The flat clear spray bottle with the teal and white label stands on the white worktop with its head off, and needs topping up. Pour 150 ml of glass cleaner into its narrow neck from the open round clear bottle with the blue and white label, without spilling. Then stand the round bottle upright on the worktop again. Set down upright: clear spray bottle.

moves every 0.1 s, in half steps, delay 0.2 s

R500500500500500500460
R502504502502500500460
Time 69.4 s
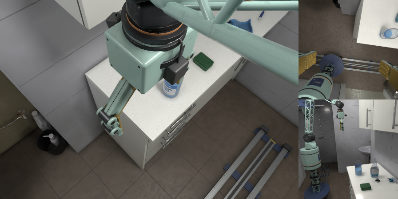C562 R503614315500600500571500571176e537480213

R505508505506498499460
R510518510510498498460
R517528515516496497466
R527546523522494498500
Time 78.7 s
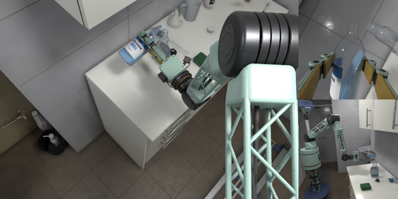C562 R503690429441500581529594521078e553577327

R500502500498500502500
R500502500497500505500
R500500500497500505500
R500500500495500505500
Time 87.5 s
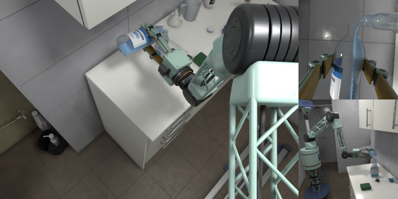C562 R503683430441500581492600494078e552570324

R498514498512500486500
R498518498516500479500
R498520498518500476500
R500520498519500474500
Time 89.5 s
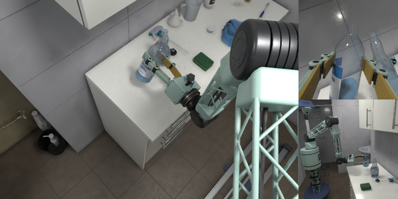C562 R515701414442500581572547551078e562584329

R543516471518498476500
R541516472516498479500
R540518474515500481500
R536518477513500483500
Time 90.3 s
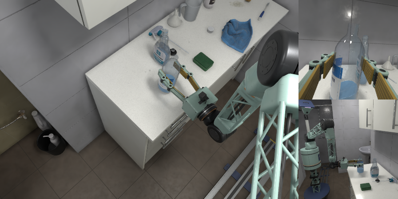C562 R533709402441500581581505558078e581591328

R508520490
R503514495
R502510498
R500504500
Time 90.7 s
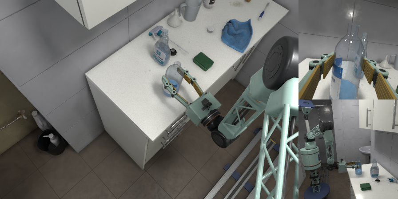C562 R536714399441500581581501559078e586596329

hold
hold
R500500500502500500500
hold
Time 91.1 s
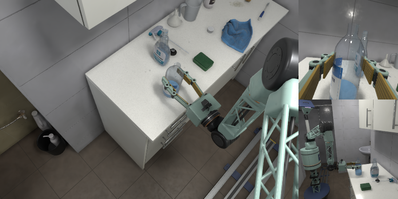C562 R537715399441500581581501559078e586597329

hold
hold
hold
hold
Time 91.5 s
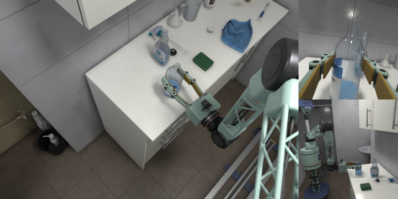C562 R537715399441500581581500559078e586597329

R500500500500500500539
hold
hold
hold
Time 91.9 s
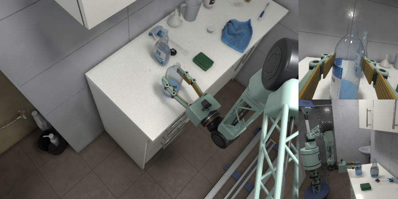C562 R537715399441500581581500559078e586597329

hold
hold
hold
hold
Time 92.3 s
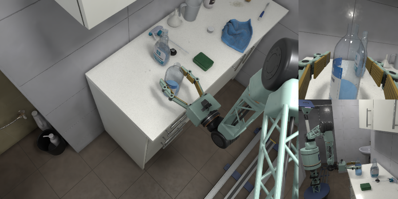C562 R537715399441500581581500559117e586597329

hold
hold
R502500498
R505500493
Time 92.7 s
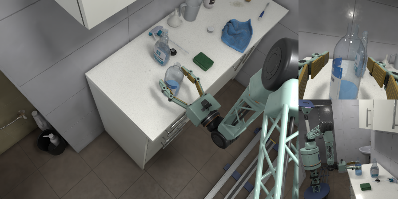C562 R537715399441500581581500559117e586597329

R512500486
R519500474
R527500462
R537500450
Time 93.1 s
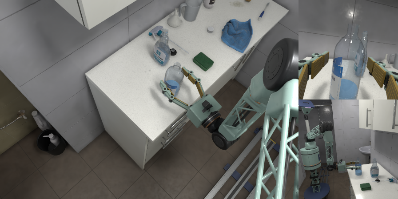C562 R538715397441500581581500559118e588597329

R544500441
R547500436
R545500437
R542500443
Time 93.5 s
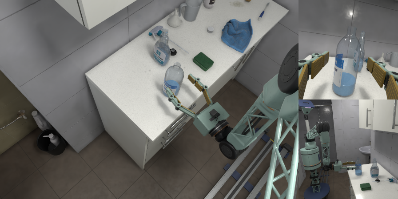C562 R545715386442501581581500558117e597597326

R536500453
R527502462
R521500472
R513500481
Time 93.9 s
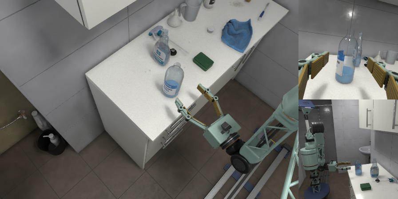C562 R555715374442501582582500558117e610598321

R506500491
R504500497
hold
hold
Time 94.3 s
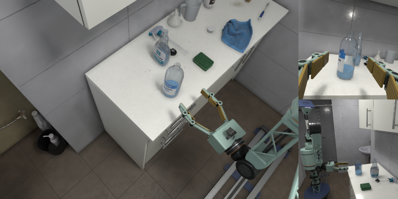C562 R558715369441500581581500559117e616599319

hold
hold
hold
hold
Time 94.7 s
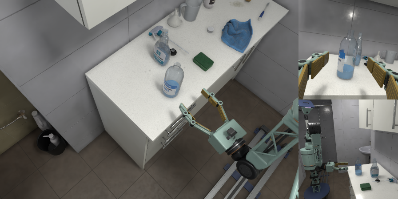C562 R558715369441500581581500559117e616599319

hold
hold
hold
hold
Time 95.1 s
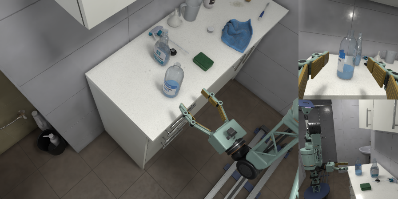C562 R558715369441500581581500559117e616599319

hold
hold
hold
hold
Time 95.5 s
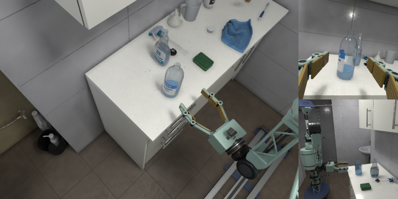C562 R558715369441500581581500559118e616599319

hold
hold
hold
hold
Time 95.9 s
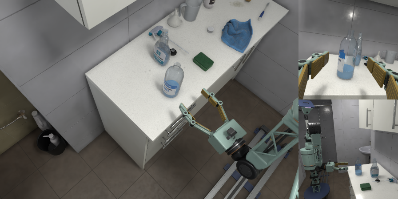C562 R558715369441500581581500559118e616599319

done
